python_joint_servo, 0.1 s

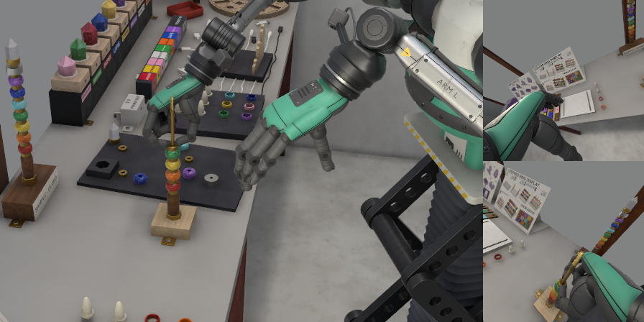R joints 73 57 -79 112 51 -55 73, 526 -128 980, 2 34 -94, 100 -6 1, 5, tips 17 32 107, 19 60 108, 7 45 62, -10 43 56, -22 42 51. L joints 88 74 -58 127 76 -89 49, 432 250 1174, 0 0 -100, -100 0 0, 96, tips 15 12 123, 21 -106 124, 4 -106 125, -13 -107 122, -28 -104 102. Torso joints 311. Base. Camera 712 1075 1751, -21 -81 -55, -97 23 4
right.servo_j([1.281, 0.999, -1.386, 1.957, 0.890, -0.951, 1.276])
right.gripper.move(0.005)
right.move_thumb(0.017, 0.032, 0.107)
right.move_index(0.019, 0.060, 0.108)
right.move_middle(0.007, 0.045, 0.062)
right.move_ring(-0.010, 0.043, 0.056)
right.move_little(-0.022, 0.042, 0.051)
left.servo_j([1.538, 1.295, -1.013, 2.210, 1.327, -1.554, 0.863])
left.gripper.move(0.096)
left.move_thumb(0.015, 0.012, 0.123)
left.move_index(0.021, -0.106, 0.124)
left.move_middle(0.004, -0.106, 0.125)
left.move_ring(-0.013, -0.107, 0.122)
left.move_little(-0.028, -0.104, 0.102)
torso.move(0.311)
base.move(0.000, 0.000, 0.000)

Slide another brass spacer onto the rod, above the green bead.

right.servo_j([1.280, 0.999, -1.387, 1.958, 0.887, -0.950, 1.277])
right.gripper.move(0.000)
right.move_thumb(0.017, 0.034, 0.106)
right.move_index(0.019, 0.056, 0.106)
right.move_little(-0.022, 0.042, 0.050)
